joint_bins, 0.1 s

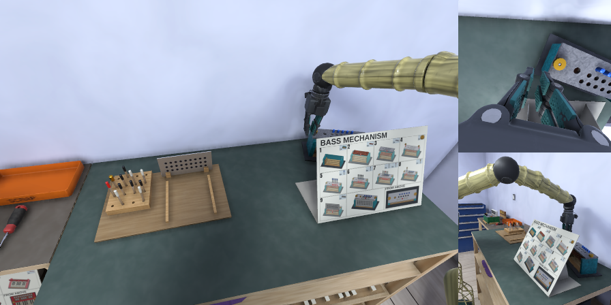R joints 116 42 44 76 -62 -71 29, 875 -425 157, -2 0 -100, -15 -99 0, 15. Torso joints 686. Base. Head -5 41. Camera 135 -9 693, 75 -7 -65, -9 -100 0

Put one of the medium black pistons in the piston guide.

128 124 129 134 127 130 136 35 128 128 128 128 128 128
